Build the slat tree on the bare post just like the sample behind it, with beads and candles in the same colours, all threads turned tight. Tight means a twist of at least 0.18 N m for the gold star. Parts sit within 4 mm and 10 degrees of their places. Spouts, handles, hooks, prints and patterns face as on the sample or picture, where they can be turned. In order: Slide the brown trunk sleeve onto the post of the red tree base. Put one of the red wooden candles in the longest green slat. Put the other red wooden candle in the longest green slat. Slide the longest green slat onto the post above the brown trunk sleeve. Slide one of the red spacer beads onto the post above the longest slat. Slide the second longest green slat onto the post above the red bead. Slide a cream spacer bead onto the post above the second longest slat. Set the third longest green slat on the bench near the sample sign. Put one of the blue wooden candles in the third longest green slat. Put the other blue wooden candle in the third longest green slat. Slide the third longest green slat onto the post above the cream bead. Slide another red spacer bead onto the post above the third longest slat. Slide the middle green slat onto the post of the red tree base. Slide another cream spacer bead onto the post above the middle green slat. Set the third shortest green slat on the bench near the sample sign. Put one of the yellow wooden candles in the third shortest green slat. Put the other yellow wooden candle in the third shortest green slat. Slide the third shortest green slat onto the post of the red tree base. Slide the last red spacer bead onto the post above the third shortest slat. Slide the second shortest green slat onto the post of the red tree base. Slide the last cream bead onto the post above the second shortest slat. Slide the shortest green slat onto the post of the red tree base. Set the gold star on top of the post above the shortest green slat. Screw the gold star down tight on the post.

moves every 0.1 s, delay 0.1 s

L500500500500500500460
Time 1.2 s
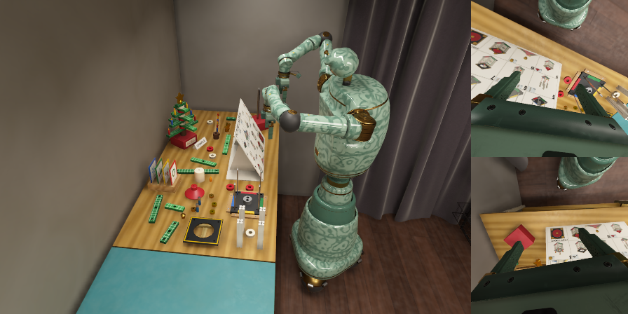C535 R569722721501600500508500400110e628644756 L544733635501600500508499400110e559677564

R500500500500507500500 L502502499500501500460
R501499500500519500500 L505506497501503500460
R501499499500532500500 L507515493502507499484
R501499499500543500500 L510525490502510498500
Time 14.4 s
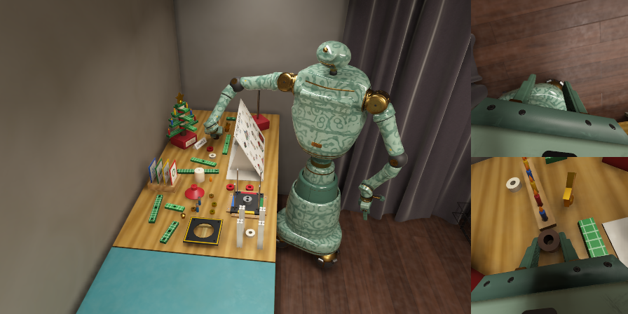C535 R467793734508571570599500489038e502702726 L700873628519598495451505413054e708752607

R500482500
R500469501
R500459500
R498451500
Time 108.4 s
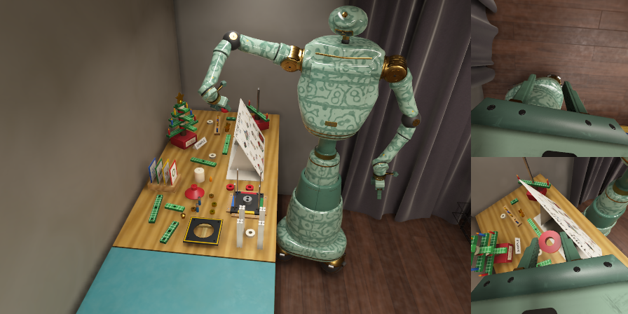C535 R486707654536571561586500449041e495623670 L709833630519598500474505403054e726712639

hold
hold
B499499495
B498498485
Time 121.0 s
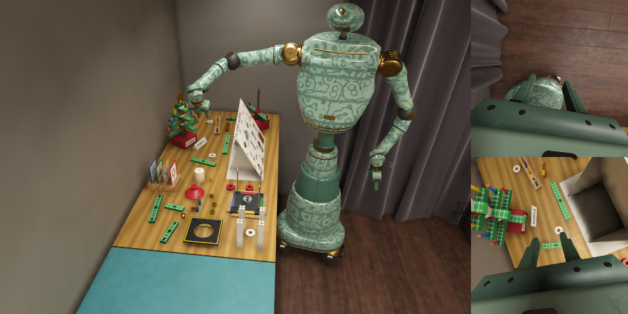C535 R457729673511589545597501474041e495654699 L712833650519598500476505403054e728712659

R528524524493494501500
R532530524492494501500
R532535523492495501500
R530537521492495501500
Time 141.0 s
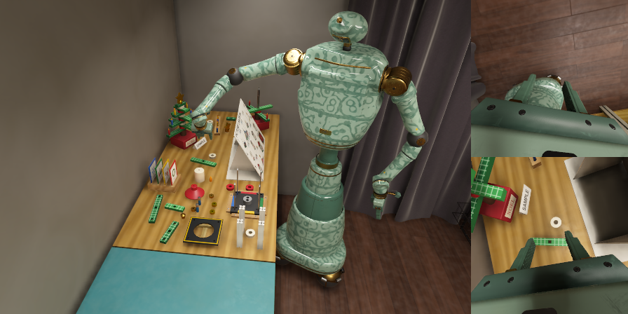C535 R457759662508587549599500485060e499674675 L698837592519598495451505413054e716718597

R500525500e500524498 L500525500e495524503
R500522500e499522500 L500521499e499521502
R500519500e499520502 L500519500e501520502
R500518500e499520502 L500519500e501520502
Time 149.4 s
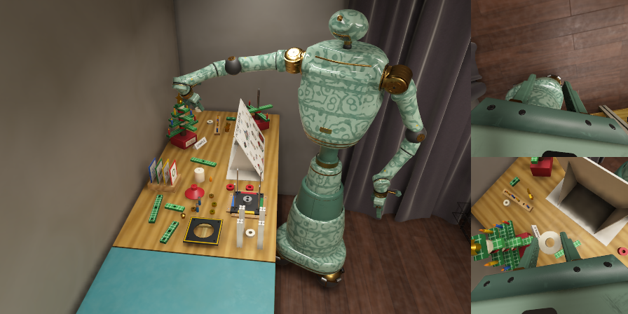C535 R449720680537583542575500434042e496657677 L698832591518598495451505413054e716712602

B500500472
B500500461
B500499451
B501499442
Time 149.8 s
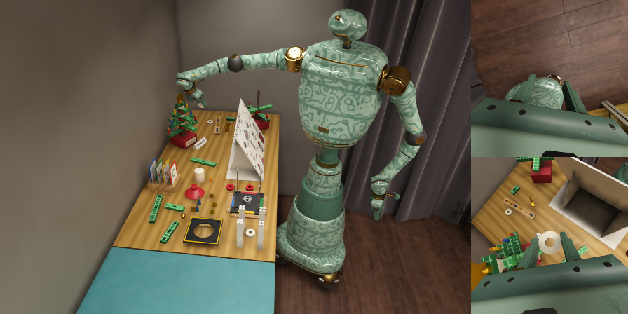C535 R455720700542583538567500426042e501657691 L692832584518598493442505419054e711712592

B501499434
B500500428
B500499424
L501500500 B500499421
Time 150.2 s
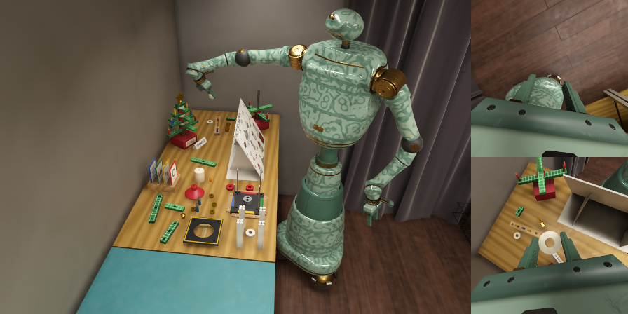C535 R471720734549583528550500414042e514657716 L679832572516598489426505433054e700712576

B501499420
B501500421
B501500423
B500499428
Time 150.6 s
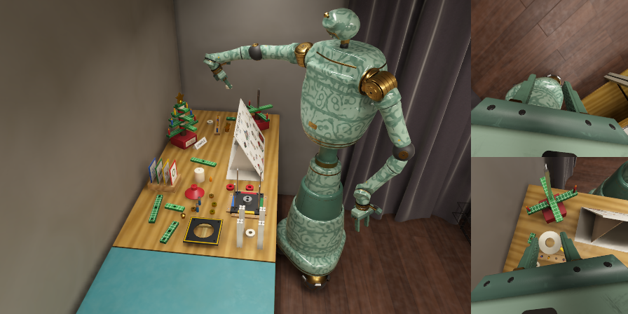C535 R497720768554583516529500404042e535657740 L661832561513598486413505452054e683712561

B500499434
B500499442
B500500450
B500500460
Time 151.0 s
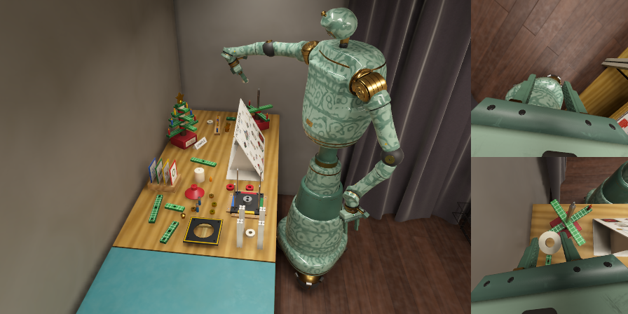C535 R522720790556583506512500401042e554657756 L647832557510598484405505468054e668712553

B500500471
B500500483
hold
hold
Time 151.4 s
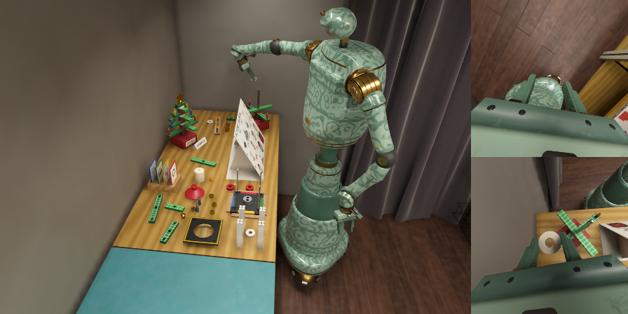C535 R531720796556583503506500400042e561657760 L642832556509598483404505474054e663712551

hold
hold
hold
R499498495500501500500
R498497487500503500500
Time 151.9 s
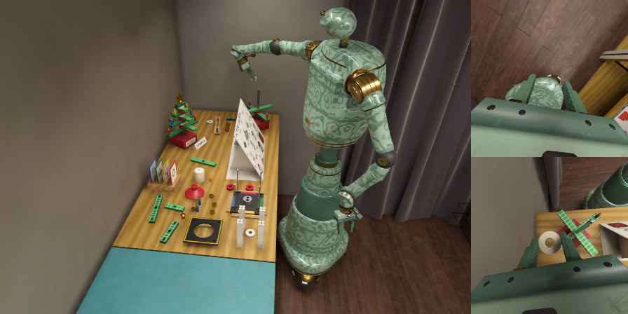C535 R530720795556583503506500400042e561656760 L642832556509598483404505474054e663712551

R498497477500504500500
R498498468500504500500
R499500466500503500500
R500503469
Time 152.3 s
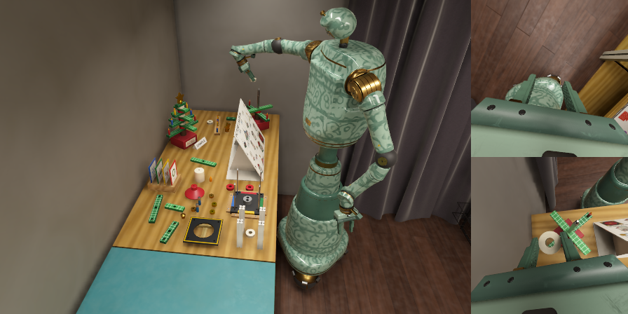C535 R529719784556583501501501400042e566655763 L642832556509598483404505474054e663712551

R500506478499501500500
R500507487
R500505495
hold
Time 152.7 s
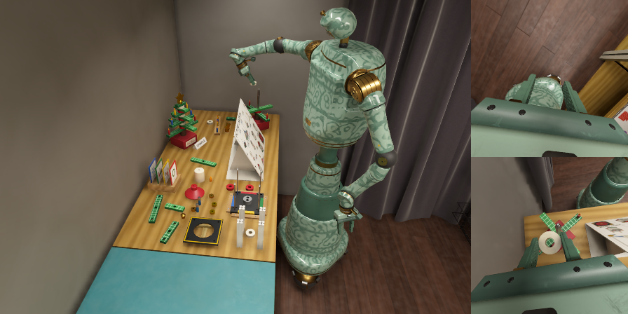C535 R529721776556583500500500400042e567655763 L642832556509598483404505474054e663712551

hold
R500499499
hold
hold
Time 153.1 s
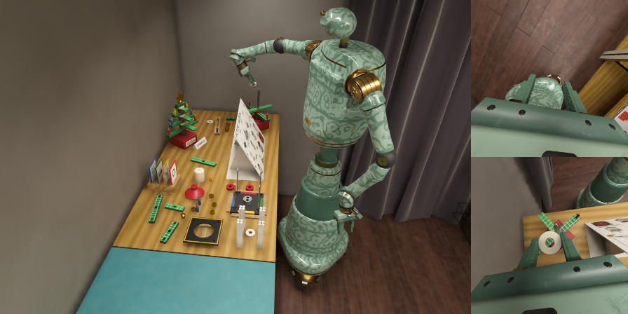C535 R529722776556583500500500400042e567655763 L642832556509598483404505474054e663712551

hold
R507500496
R515500492
R521501490
R522502489
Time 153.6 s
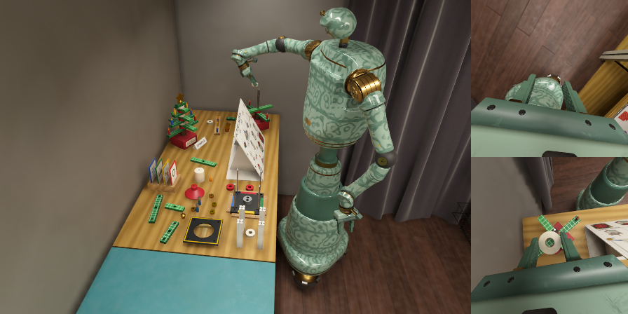C535 R535722774556583500500500400042e572653767 L642832556509598483404505474054e663712551

R515506492
R507511496
R502513498
R500512500
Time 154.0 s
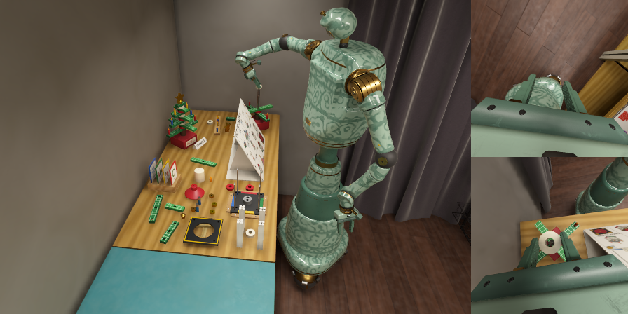C535 R539726771556583500500500400042e575652768 L642832556509598483404505474054e663712551

R500511500
R500513500
R500520500
R499529500
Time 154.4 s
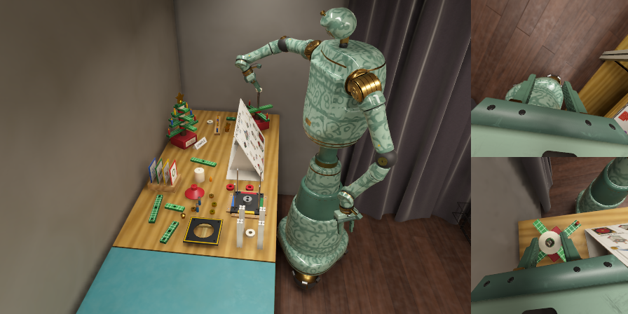C535 R539732771556583500500500400042e573655767 L642832556509598483404504474054e663712551

R500535500e488514492
R500538500
R499538500
R500538499
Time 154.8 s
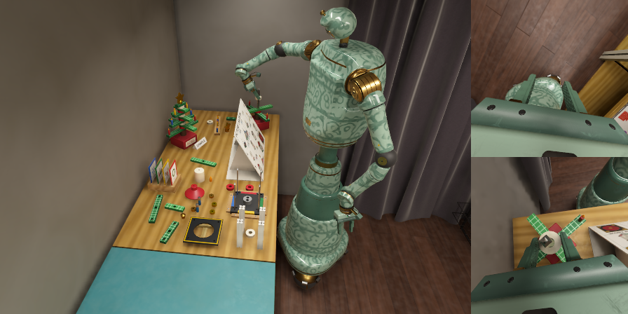C535 R539748771556583499500500400042e568663762 L642832556509598483404505474054e663712551

R500534500
R500528500
R500520500
R500513500
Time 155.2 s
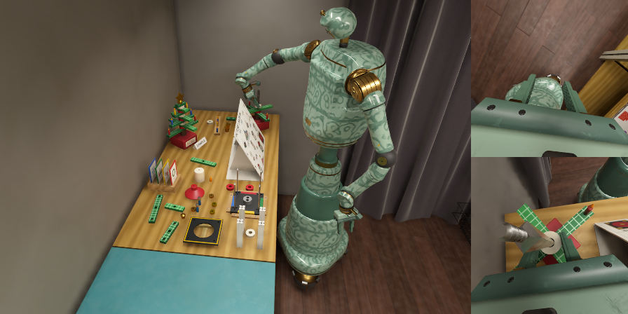C535 R539761771556583500500500400042e564671757 L642832556509598483404505474054e663712551

R500506500
hold
hold
R500501500
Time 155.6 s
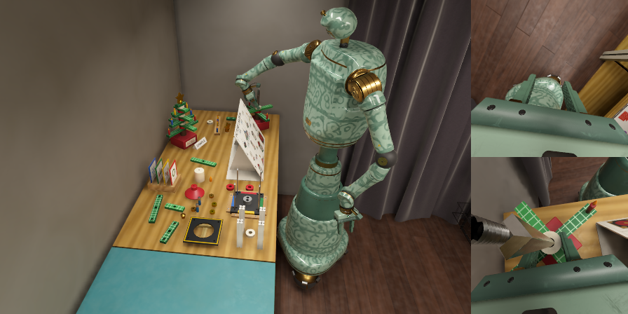C535 R539761771556583500500500400042e564672756 L642833556509598483404504474054e663712551

R500500500500500500512
hold
hold
hold
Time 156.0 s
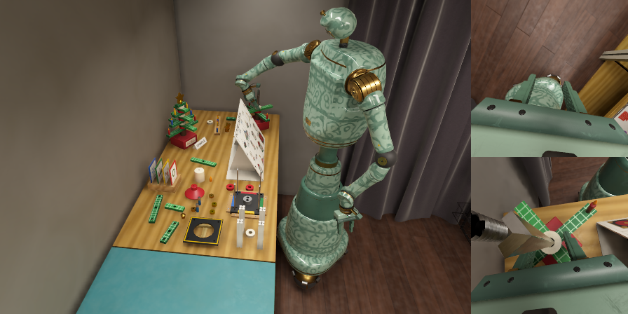C535 R539762771556583500500500400054e564672756 L642832556509598483404505474054e663712551

R500498500
R496492500
R491485500
R486476500
R484468500
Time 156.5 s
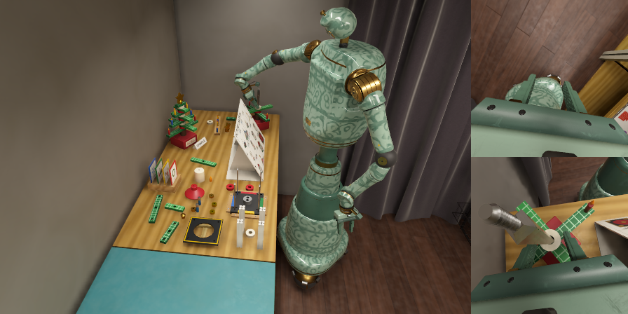C535 R536757771556583500500500400054e563670757 L642832556509598483404505474054e663712551

R488460501500498500500
R494453501500496501500
R495448501499494503500
R492447501499491504492
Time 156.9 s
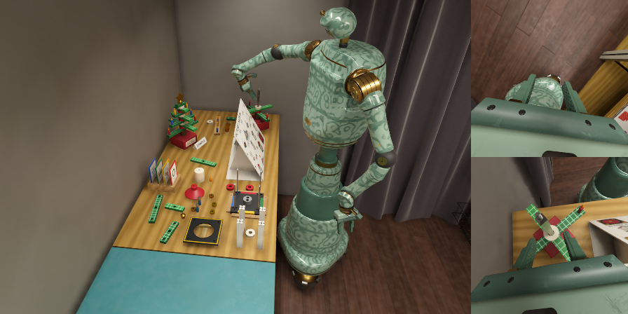C535 R532742772555583502503500400054e564662760 L642832556509598483404505474054e663712551

R488447502500488505500
R483448501499486505500
R477450501499486505500
R473453502499486506500
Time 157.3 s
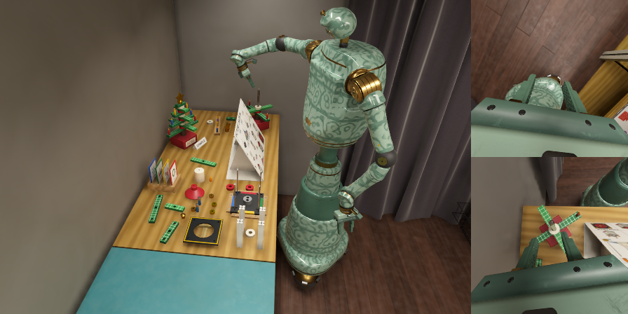C535 R525718772547588510521500402046e569650765 L642832556509598483404505474054e663712551

R470459503498486505500
R469466503498487504500
R471475504499490504500e481489490
R475482506499492503500e484487490
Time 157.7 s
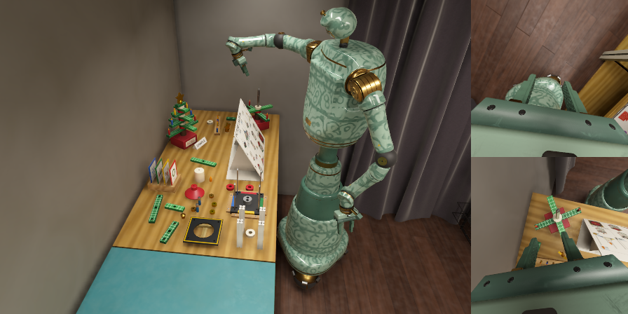C535 R513701773538591515539499408046e563647762 L642832556509598483404505474054e663712551

R482487506499494503500
R488492504500496502500
R494496503
R498499501500499500500
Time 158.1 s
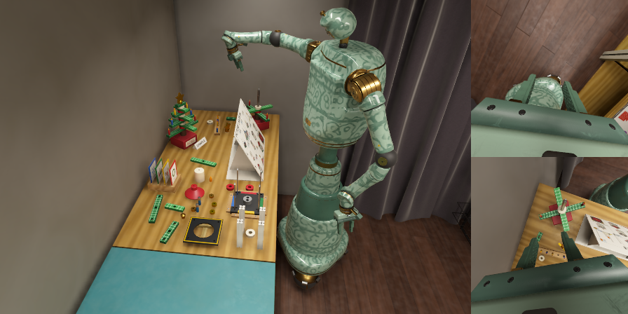C535 R506697775533593517546500411046e559644759 L642832556509598483404505474054e663712551

hold
hold
B500501501
B504508508
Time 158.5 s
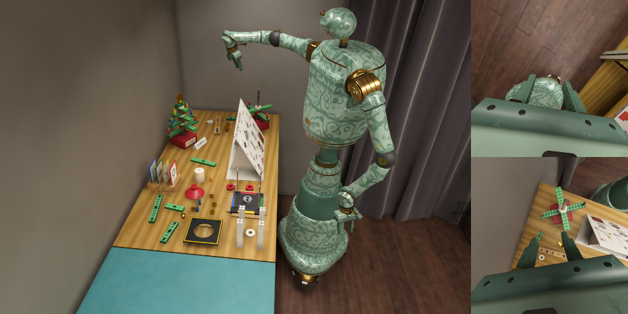C535 R505697775533593517546500411046e559644759 L642832556509598483404505473054e663712550

B510522522
B516536537
B519546546
B520548548
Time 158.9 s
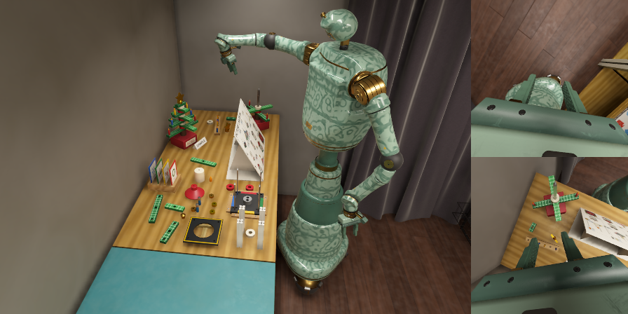C535 R491697749532593520554499416046e546644738 L648832543511598484407505464054e669712540

B518544544
B514533533
B508518518
B505509510
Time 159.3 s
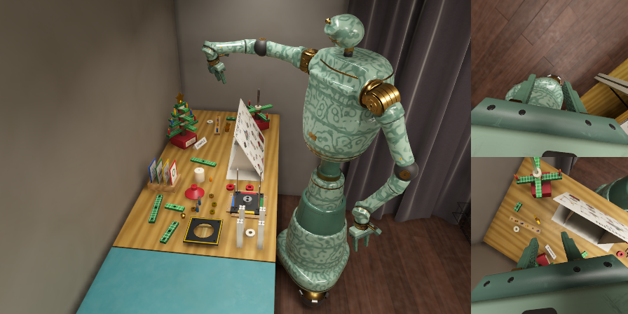C535 R479696718530592524563500422046e534644713 L655833530512598486411505455054e677712529

B509512515
B516523527
B523534539
B527541545
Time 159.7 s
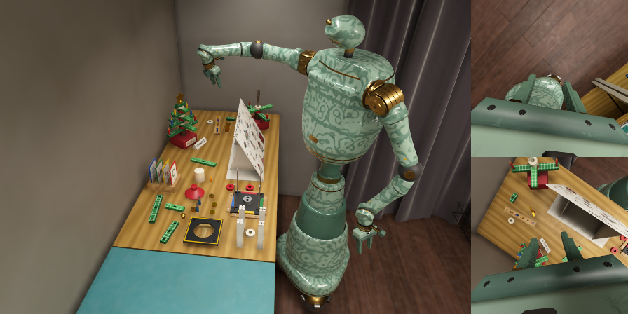C535 R469697699528593525568499427046e525644696 L659832523513598486414504449054e681712523

B527541545
B524535540
B518526530
B510514517
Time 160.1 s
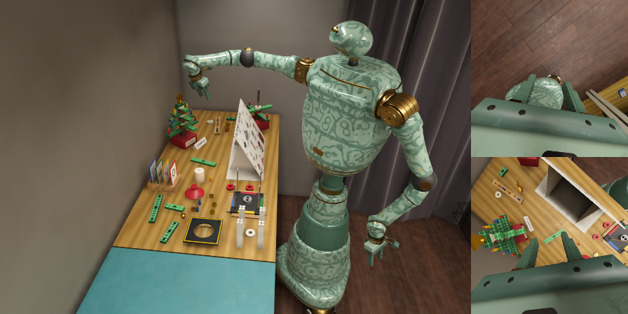C535 R458697660525593529576500435046e513644666 L667833509515598488421505439054e688712512

B505506508
B508507510
B515514519
B523522529
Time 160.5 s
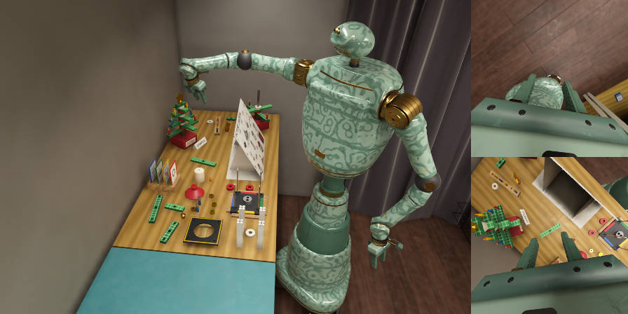C535 R454697651523593529578499438046e510644656 L669832506515598488423504436054e690712509

B528527535
B530529538
B529528538
B526525534
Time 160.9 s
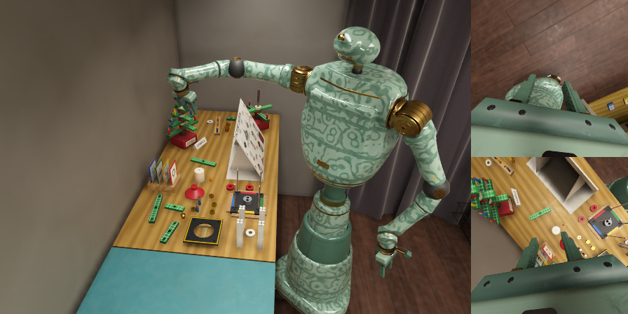C535 R445697613520593532585500447046e499644627 L674832494516598490430505428054e695712500

B521520527
B515514519
B507507509
B505503506
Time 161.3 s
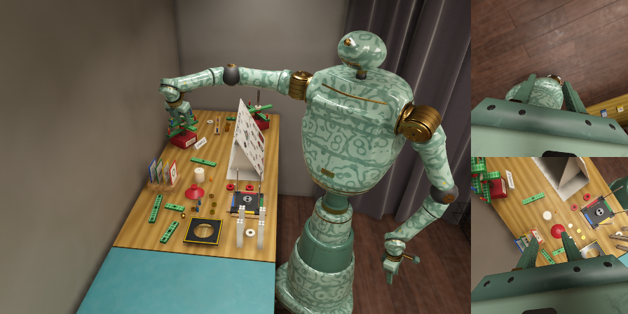C535 R442697593518592533588500452046e495644610 L678833488517598492435505424054e698712495

B509505510
B517510519
B523515526
B528518531
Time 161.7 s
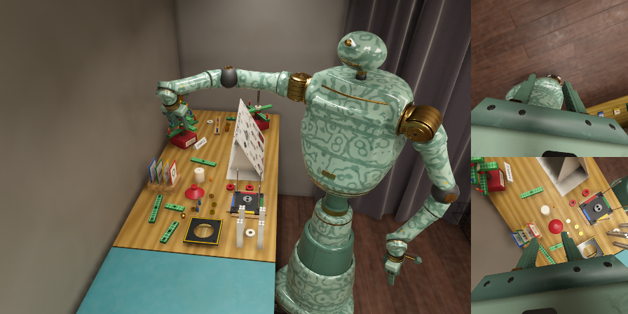C535 R438697578517593534590500457046e491644597 L679832484517598492439504421054e699712492

B531520534
B531520534
B529519532
B526516528
